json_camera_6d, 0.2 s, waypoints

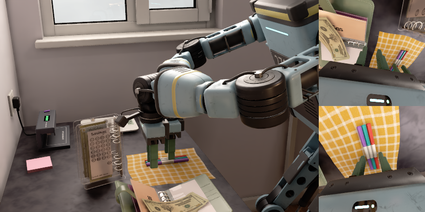R 33 151 1190, 2 95 32, -21 -31 93, 38. L -19 150 1004, 1 94 33, -22 -32 92, 28. Base. Camera 561, -2 -95 -32
{"right": {"position": [0.033, 0.151, 1.190], "rotation": [-0.977, 0.083, -0.196, -0.213, -0.313, 0.926], "gripper": 0.038}, "left": {"position": [-0.019, 0.150, 1.004], "rotation": [-0.976, 0.086, -0.203, -0.220, -0.323, 0.920], "gripper": 0.028}, "base": [0.000, 0.000, 0.000]}

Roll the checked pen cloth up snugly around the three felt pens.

{"right": {"position": [0.064, 0.137, 1.211], "rotation": [-0.977, 0.091, -0.193, -0.212, -0.316, 0.925], "gripper": 0.033}, "left": {"position": [-0.024, 0.148, 1.030], "rotation": [-0.976, 0.085, -0.202, -0.219, -0.323, 0.921], "gripper": 0.028}, "base": [0.000, 0.000, 0.000]}
